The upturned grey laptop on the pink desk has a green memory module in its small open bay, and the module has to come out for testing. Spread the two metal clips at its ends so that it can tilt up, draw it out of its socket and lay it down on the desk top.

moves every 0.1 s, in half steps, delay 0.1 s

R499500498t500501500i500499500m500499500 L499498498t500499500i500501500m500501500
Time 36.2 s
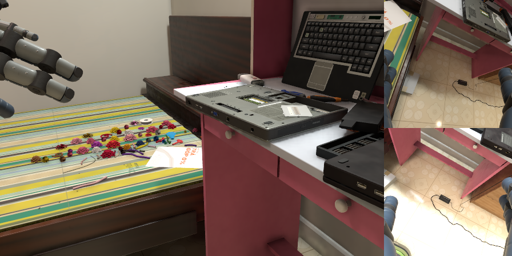C520 R456520343562565544575468441126t500425646i512574647m488574647e355448294 L399519481582555513540460418126t500575645i512426647m488426647e335449417

R503500512502502499500t500509500i500491500m500491500 L516498491503500501500t500491500i500509500m500509500
R511502534506504498500t500512500i500488500m500488500 L545500481508500502500t500488500i500512500m500512500
R521504559509506496500t500511500i500489500m500489500 L581502469513502505500t500489500i500511500m500511500
R530506576514508495500t500510499i500490499m500490499 L607502461519502506500t500489500i500511500m500511500
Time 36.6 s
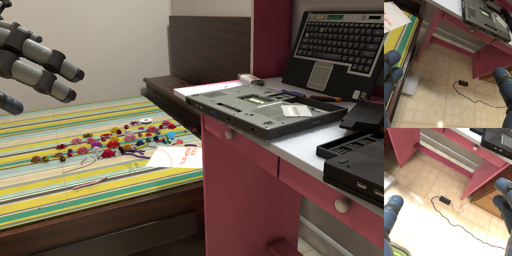C520 R458520348564563544573469439109t500436646i512562647m488562647e357449293 L405520479582556515540463416110t500564646i512437647m488437647e336449415

R535506590515510494500t500511500i500489500m500489500 L622502455520502508500t500489500i500511500m500511500
R537508593515510494500t500511500i500489500m500489500 L627502452522502507500t500489500i500511500m500511500
R535506594517510493500t500512500i500488500m500488500 L629504451522502507500t500489500i500511500m500511500
R534506596517510493500t500511500i500489500m500489500 L627504452522502507500t500489500i500511500m500511500
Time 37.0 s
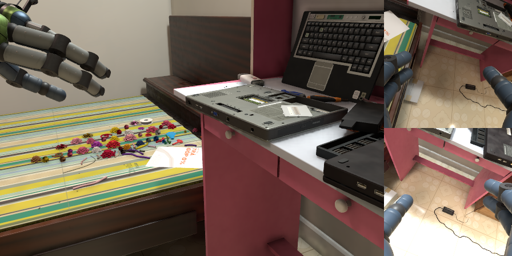C520 R465521363568557545568472433083t500449646i512549647m488549647e366450294 L426521472579558521541475412084t500551646i512450647m488450647e339450411

R534506596517510493500t500511500i500489500m500489500 L627504452523502509500t500489500i500511500m500511500
R535508597515510494500t500505500i500496500m500496500 L627502452523502509500t500489500i500512500m500512500
R537508596515510494500t500521496i500484498m500484498 L629502451522502507500t500489500i500512500m500512500
R535506594515510494500t500505499i500496499m500496499 L630502452522502507500t500488500i500512500m500512500
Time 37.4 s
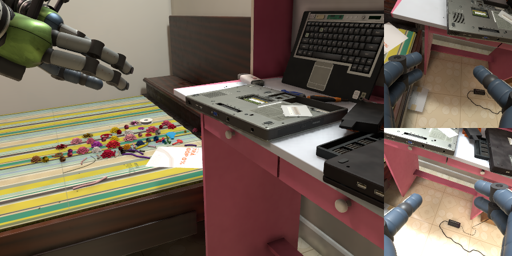C520 R471522380573550546563476426060t500461645i512539647m488539647e377451299 L447522465576559527541489410058t500538646i512463647m488463647e344449412

R534506596515512494500t500520495i500483497m500483497 L630502452522502507500t500488500i500512500m500512500
R534506596515512494500t500492502i500504501m500504501 L630502452523502509500t500488497i500510498m500510498
R535506597515510494500t500492502 L629502451523502509500t500496500i500504500m500504500
R535508597515510494500 L629502451522504507500t500489497i500508498m500508498
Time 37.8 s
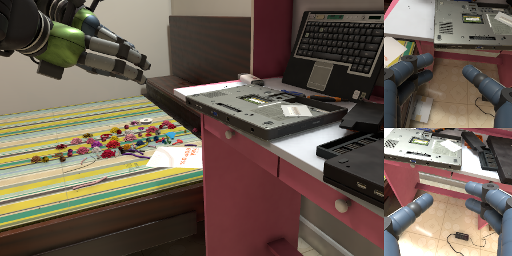C520 R477524396578543545557481420051t500466645i512534646m488534646e389449309 L469523458574558534541503409033t500525645i512475646m488475646e357446415

R531506585513508494500 L615502455519504506500t500479492i500516495m500516495
R526506570511508495500i500502500m500502500 L594500465516502506500t500502500i500499500m500499500
R516502545 L562500474t500509503i500494502m500494502
L531498486507500503500
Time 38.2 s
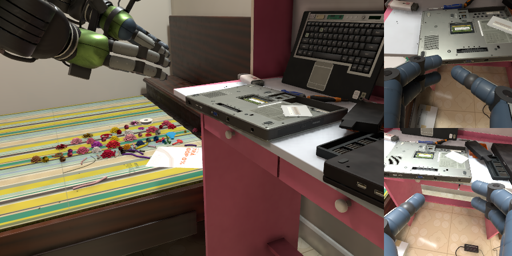C520 R482525409581538544553485416059t500461646i512537647m488537647e401443324 L487523452572557539539513409024t500520644i512479645m488479645e374439418

hold
R497496499502500499500
hold
hold
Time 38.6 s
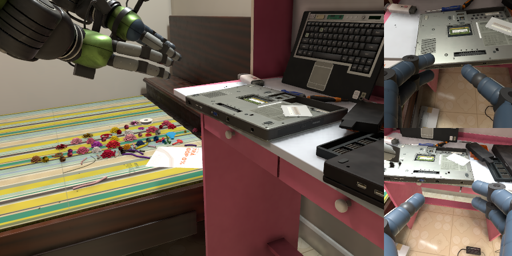C520 R482525410582537544552485416059t500461646i512538647m488538647e402443325 L488523451572557540539515409034t500526646i512475647m488475647e376438418

hold
hold
hold
hold
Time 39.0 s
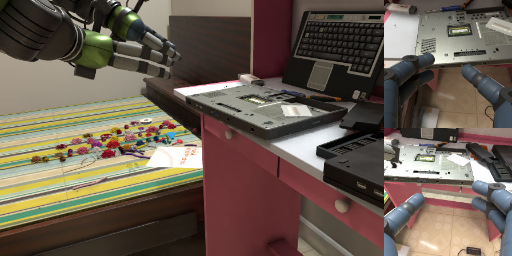C520 R483525410582537544552485416059t500461646i512538647m488538647e402442325 L488523451572557540539515409034t500526646i512475647m488475647e376438418

R495494496 L495494496
L495492496
L495494496
hold
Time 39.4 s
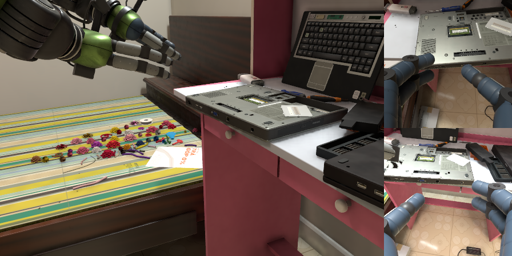C520 R482525410582537544552485416059t500461646i512538647m488538647e401443325 L488523451572557540539515409034t500526646i512475647m488475647e375439417

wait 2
R499496498
hold
Re497506495 L498496497e498506501
Le494512499
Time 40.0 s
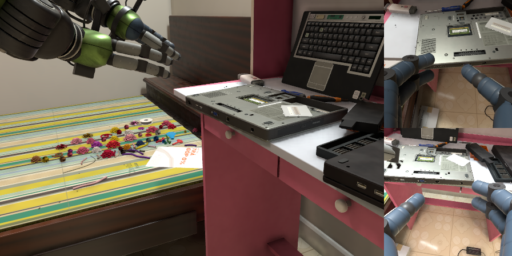C520 R482524410582537544552485416059t500461646i512538647m488538647e401443324 L488523451572557540539515409034t500526646i512475647m488475647e375439417

Re490518490 Le491518497
Re489520488 Le491520497
Re488524486 Le489522498
Re487528485 L497496499e488526496
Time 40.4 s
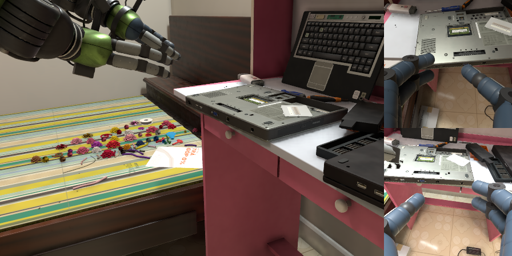C520 R482525410582537544552485416059t500461646i512538647m488538647e399447322 L488523451572557540539515409034t500526646i512475647m488475647e373442416

R499496498e484530484 Le485530496
Re484534484 Le485534496
Re483538482 Le484536494
Re483540482 Le484540494
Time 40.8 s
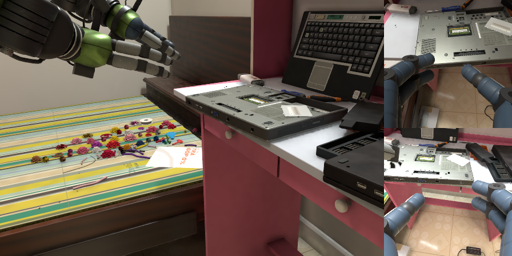C520 R482524410582537544552485416059t500461646i512538647m488538647e396452319 L488523451572557540539514409034t500526646i512475647m488475647e370448415

Re483542482 Le484542494
R499496498e483544482 L499496498e484544494
Re483546482 Le484548494
Re483550482 Le487550495
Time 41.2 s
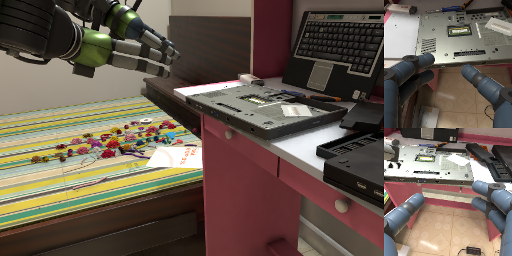C520 R482524410582537544552485416059t500461646i512538647m488538647e393460316 L488523451572557540539515409034t500526646i512475647m488475647e366456414

Re484552484 Le487552495
Re484552484 Le487552495
Re485554486 Le488554496
Re487554487 Le491554497
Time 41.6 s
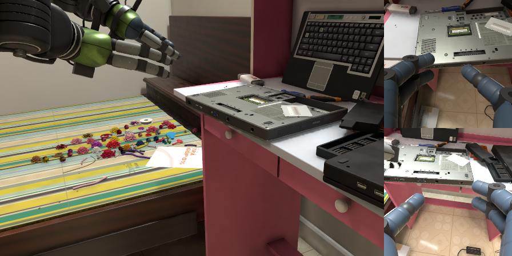C520 R482524410582537544552485416059t500461646i512538647m488538647e390469313 L488523451572557540539515409034t500526646i512475647m488475647e364465412

Re489556488 Le491556497
Re490556490 Le493556497
Re490556490 Le493556497
Re492556491 Le496556498
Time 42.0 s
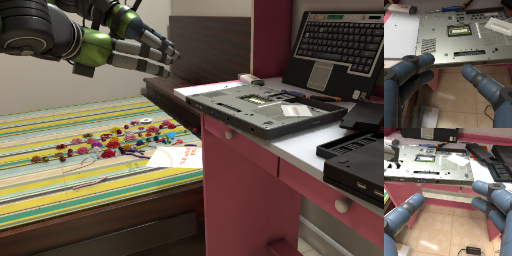C520 R482524410582537544552485416059t500461646i512538647m488538647e388478311 L488523451572557540539515409034t500526646i512475647m488475647e362474412

Re493556493 Le497556499
Re494556495 Le498554501
Re495554496 Le500554500
Re498554497 Le501552502
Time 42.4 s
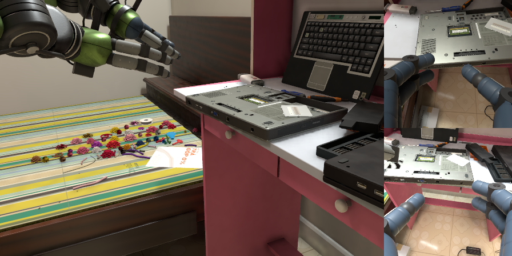C520 R482524410582537544552485416059t500461646i512538647m488538647e386487309 L488522451572557540539515409034t500526646i512475647m488475647e361484411

Re498554497 Le503552501
Re499554498 Le504552502
Re500554500 Le504552502
Re500554500 Le507552503
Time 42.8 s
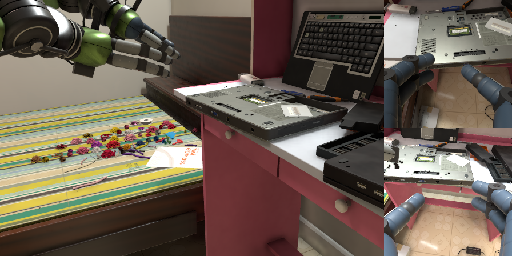C520 R482524410582537544552485416059t500461646i512538647m488538647e386496308 L488522451572557540539515409034t500526646i512475647m488475647e361493411

Re501554502 Le507552503
Re502554503 Le508552504
Re503554505 Le511550505
Re505552504 Le511550505
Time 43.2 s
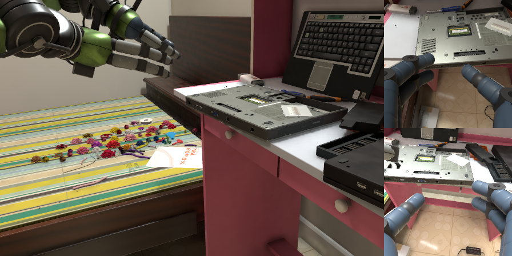C520 R482524410582537544552485416059t500461646i512538647m488538647e386506308 L488522451572557540539515409034t500526646i512475647m488475647e362501412

Re506552505 Le511548505
Re506552505 Le513548505
Re507552507 Le513548505
Re508552509 Le515548507
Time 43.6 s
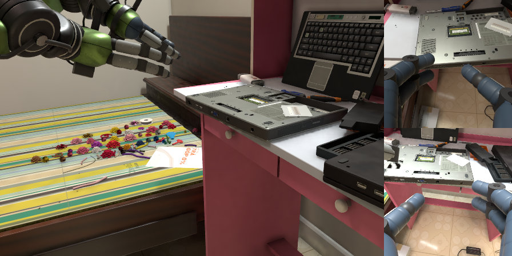C520 R482524410582537544552485416059t500461646i512538647m488538647e386514309 L488522451572557540539515409034t500526646i512475647m488475647e363510412

Re508552509 Le515548507
Re510552510 Le517546508
Re511550512 Le517546508
Re511550512 Le517544508
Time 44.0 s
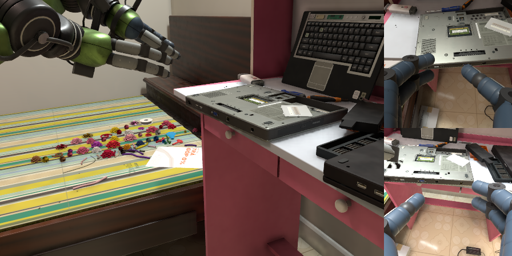C520 R482524410582537544552485416059t500461646i512538647m488538647e388523311 L488522451572557540539515409034t500526646i512475647m488475647e366518413

Re513550513 Le518544509
Re513550513 Le520544508
Re515550514 Le521544510
Re516550516 Le521544510
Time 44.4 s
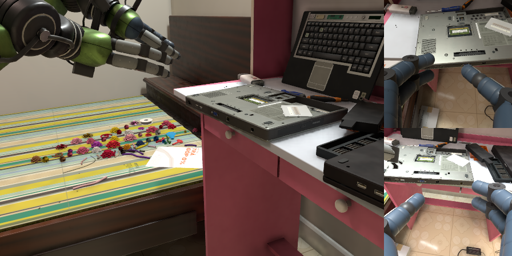C520 R482524410582537544552485416059t500461646i512538647m488538647e390531313 L488522451572557540539515409034t500526646i512475647m488475647e369525415

Re515544514 Le521540510
Re515538514 Le518534509
Re513534513 Le517528508
R499500498e511530512 Le515526507
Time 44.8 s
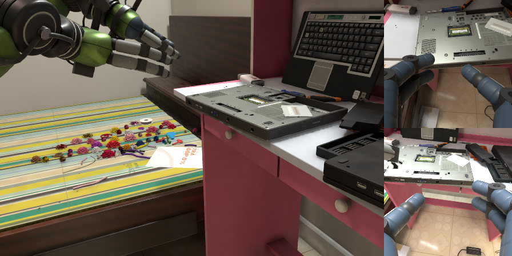C520 R482524410582537544552485416059t500461646i512538647m488538647e392539315 L488522451572557540539515409034t500526646i512475647m488475647e372532416

Re511528512 L499500498e515524507
Re510524510 Le513522505
Re510522510 Le512518507
Re508518509 Le511516505
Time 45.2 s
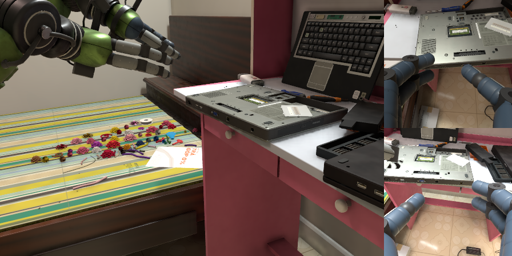C520 R482524410582537544552485416059t500461646i512538647m488538647e393543316 L488523451572557540539515409034t500526646i512475647m488475647e374535417

Re508516509 Le511514505
hold
Re506512505 Le508510504
hold
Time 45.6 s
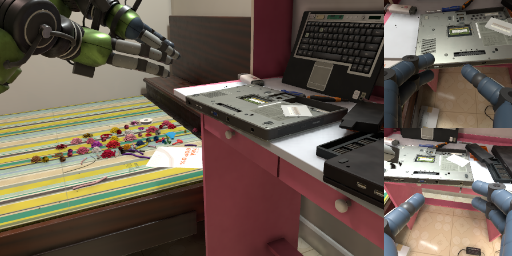C520 R482524410582537544552485416059t500461646i512538647m488538647e394545317 L488523451572557540539515409034t500526646i512475647m488475647e375537417

hold
hold
hold
hold
R499506498e501508502 L499506498e501508502
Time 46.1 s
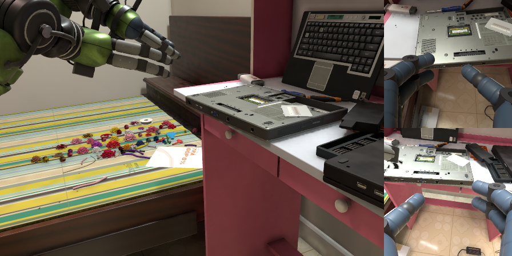C520 R482524410582537544552485416059t500461646i512538647m488538647e395546318 L488522451572557540539515409034t500526646i512475647m488475647e376538417

R499520498e501522502 L499520498e501522502
R499538498e501538502 L499538498e501538502
R499554498e499550498 L499554498e497550499
R497564499e498554497 L497564499e494556499
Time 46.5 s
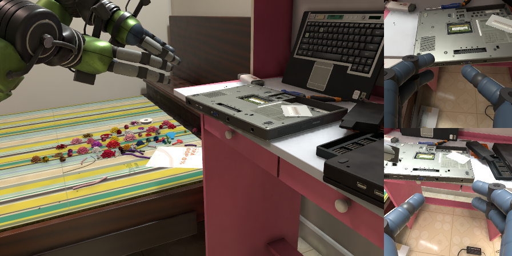C520 R482531410582537544552485416059t500461646i512538647m488538647e394551318 L488529451572557540539515409034t500526646i512475647m488475647e375543417

R497560499e499554498 L497560499e497556499
R497558499e500554500 L497556499e498554501
R499552498e501554502 L499550498e501552502
R499552498e501554502 L499552498e501552502
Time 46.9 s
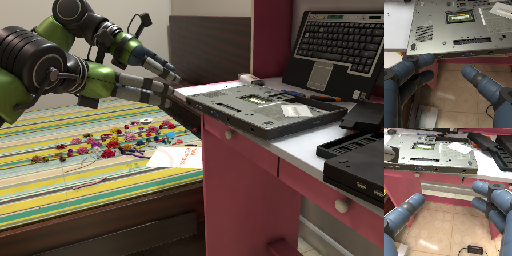C520 R482540410582537544552485416059t500461646i512538647m488538647e394560317 L487538451572557540539515409034t500526646i512475647m488475647e375552417

R499552498e501554502 L499552498e501552502
R499548498e502552503 L499548498e504552502
R499538498e506550505 L499538498e508548504
R499522498e506534505 Le508532504
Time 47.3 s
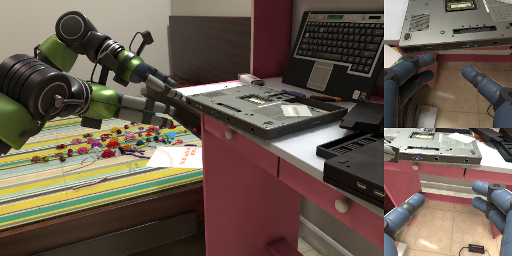C520 R482548410582537544552485416059t500461646i512538647m488538647e394569317 L488547451572557540539515409034t500526646i512475647m488475647e375561417

hold
hold
hold
hold
hold
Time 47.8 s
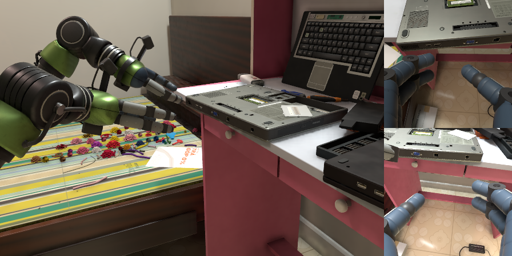C520 R482549410582537544552485416059t500461646i512538647m488538647e395571318 L488547451572557540539515409034t500526646i512475647m488475647e376563418

R513504513 L525496505
R528510527 L551492511
R547516543 L583486518
R555520552 L598484523
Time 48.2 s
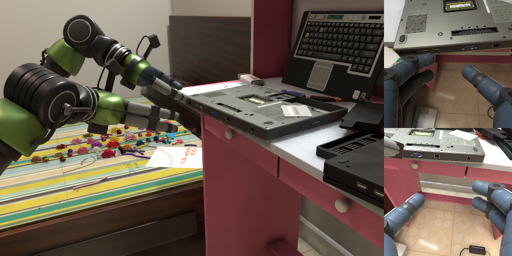C520 R487551415582537544552485416059t500461646i512538647m488538647e397570321 L497546453572557540539515409034t500526646i512475647m488475647e381560419

R561520558 L607482526
R561520558 L610480526499502498500
R563520556 L610482526
R566520554 L610486529
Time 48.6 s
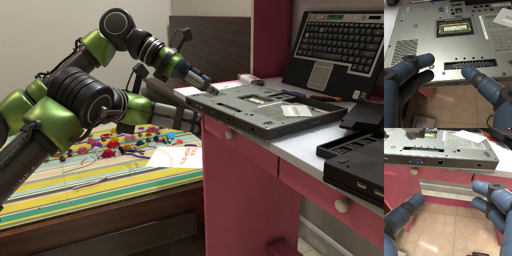C520 R497554424582537544552485416059t500461646i512538647m488538647e405566328 L513544457572557539539514409034t500526646i512475647m488475647e394549423

R569518552 L607496536
R570514546 L603502541500500500500
R562510538 L585508539
R548508528 L565508531
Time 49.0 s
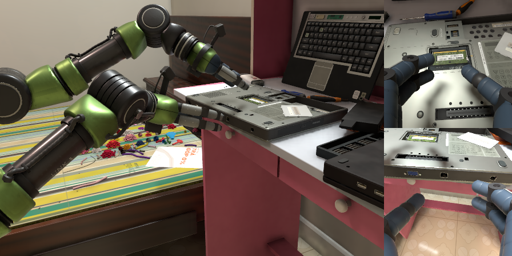C520 R510558433582537544552485416059t500461646i512538647m488538647e413559335 L532545464572558539538514409034t500526646i512475647m488475647e406533428

R527504515 L538506520
hold
hold
hold
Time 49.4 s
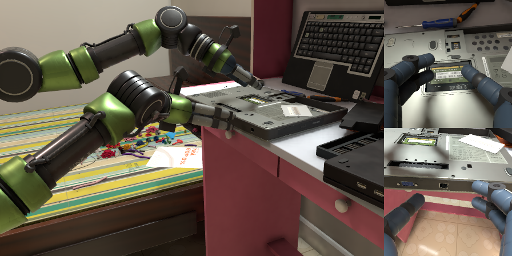C520 R512558434582537544552485416059t500461646i512538647m488538647e416557337 L536545466572557539538514409034t500526646i512475647m488475647e409527430

hold
hold
hold
hold
R500500500
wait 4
L499512498
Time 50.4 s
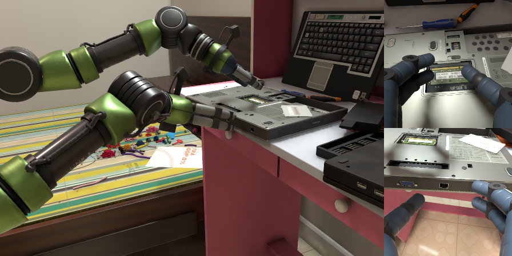C520 R512558434582537544552485416059t500461646i512538647m488538647e416557337 L536545466572557539538514409034t500526646i512475647m488475647e409527430

L500528500
L500542500
L500544500
L499530498
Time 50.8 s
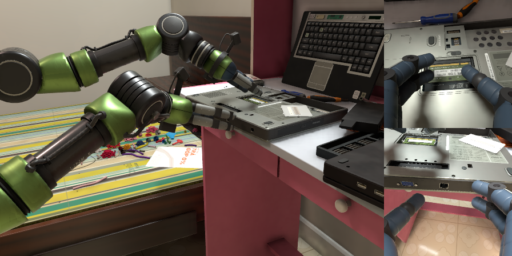C520 R512558434582537544552485416059t500461646i512538647m488538647e416557337 L536551467572557539538514409034t500526646i512475647m488475647e409528430

hold
hold
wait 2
L497500499
L497504499
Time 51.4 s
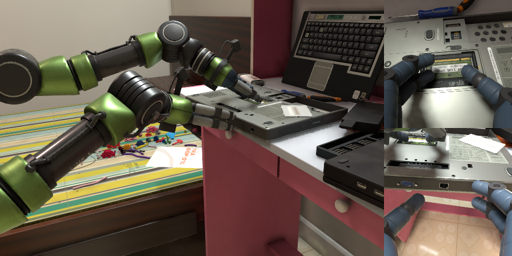C520 R512558434582537544552485416059t500461646i512538647m488538647e416557337 L536553467572557539538514409034t500526646i512475647m488475647e409528429

L497508499
L499508498
L499498498
hold
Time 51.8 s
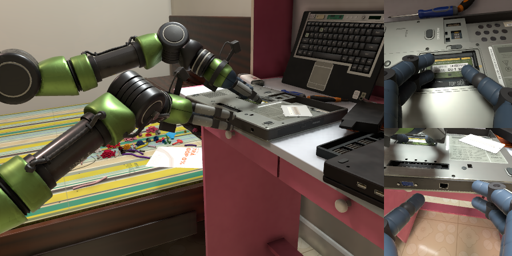C520 R512558434582537544552485416059t500461646i512538647m488538647e416557337 L536554467572557539539514409034t500526646i512475647m488475647e409528429

hold
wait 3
Lt500502500i500498500m500497500
Lt500508500i500492500m500490500
Lm500489500
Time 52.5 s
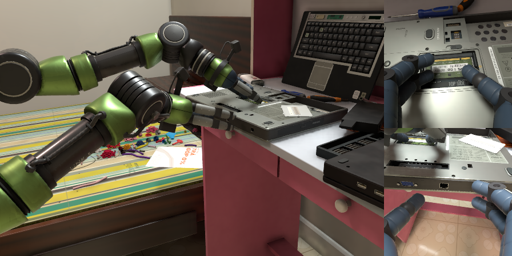C520 R512558434582537544552485416059t500461646i512538647m488538647e416557337 L536554467572557539538514409038t500528646i512473647m488473646e409528429

Lm500489500
Lt500504500m500491500
Lm500494500
Lt500503500m500499500
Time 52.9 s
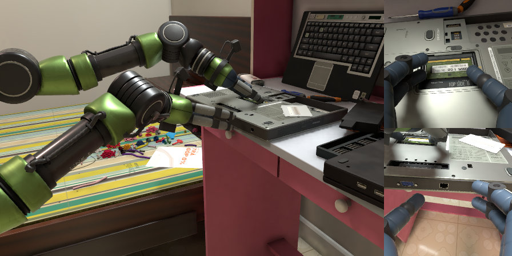C520 R512558434582537544552485416059t500461646i512538647m488538647e416557337 L536553467572557539539514409050t500533645i512467647m488465646e409528430

Lt500503500m500500501
Lt500503500m500501501
Lt500503500
Lm500501500
hold
Lm500501500
L498500497t500510500i500493500m500493500
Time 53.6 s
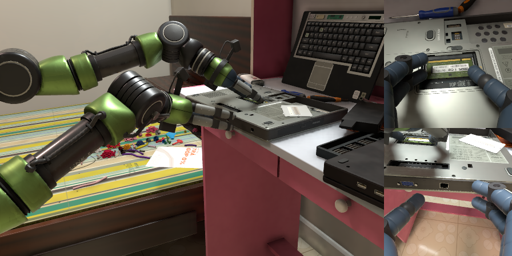C520 R512558434582537544552485416059t500461646i512538647m488538647e416557337 L536553467572557539539514409050t500534645i512467647m488466647e409528430

R503498501 L498494497t500517500i500488500m500487500
R504498502 L498490497t500518500m500485500
R508498504 L498490497t500517500m500486500
R508498504 L499490496502502499500t500512499m500493499
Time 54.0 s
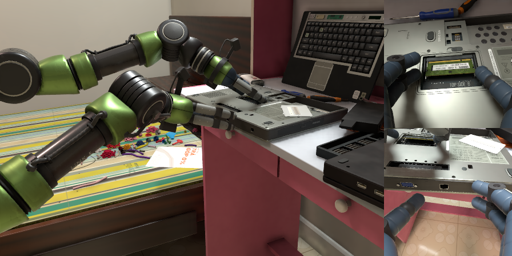C520 R513558435582537544552485416059t500461646i512538647m488538647e416557337 L536552467572557539539514409074t500546645i512456647m488453647e409528430

R511496505 L501492494503500493500m500501500
R509496503 L500492493507500488500m500504500
R509496503 L499494496507498485500t500499500m500504500
R508498504 L499494498508498483500t500493501
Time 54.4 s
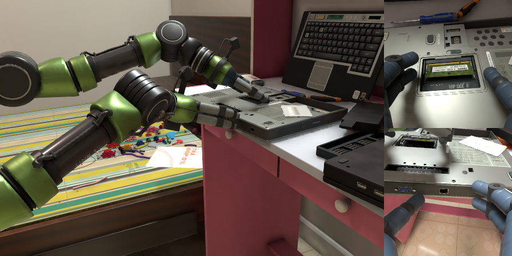C520 R515558436582537544552485416059t500461646i512538647m488538647e418555338 L537551467575552541540514409082t500554645i512456647m488454647e408531429

R509498506 L499494498508498483500t500491501
R508498504 L500498500508498483500
R507498503 L502502499507498485500
R506498501 L503508501507498488500
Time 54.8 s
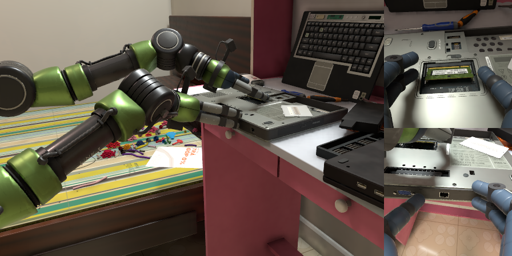C520 R516558437581537544552485416059t500461646i512538647m488538647e419554339 L537551467579543544542514410074t500546645i512456647m488455646e405535427

R506498501500502500500 L500504500504498492500
L500502500
hold
Rt500499500
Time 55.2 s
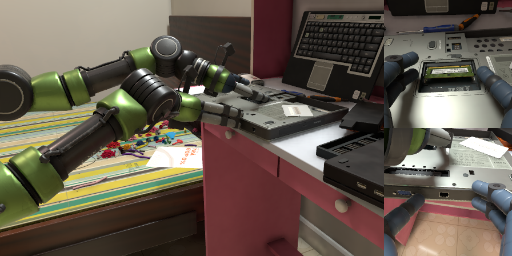C520 R517558437582537544552485416059t500461646i512538647m488538647e419554339 L537552467580540545543514411074t500546645i512456647m488455646e405536427

hold
R499498498
hold
Rt500500499 L497498499501500497500t500498500i500501500m500502500
L499500498503500493500t500492500i500506500m500506500
L499502498505500487500t500497500i500502500m500503500
L499502498509502482500t500501500m500501500
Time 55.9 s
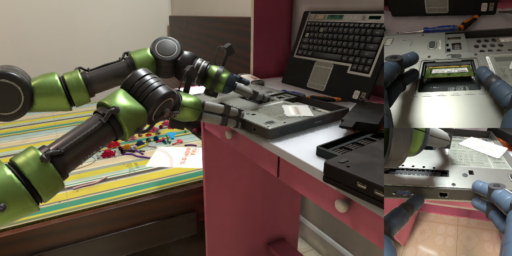C520 R517558437582537544552485416060t500461645i512538647m488538647e419554340 L537552467581538545543514411067t500542646i512458647m488458646e404537427

Rt500500501 L500502500510502479500t500503500i500498500m500498500
L500502500510502479500
L499502498506500484500m500499500
L499500498
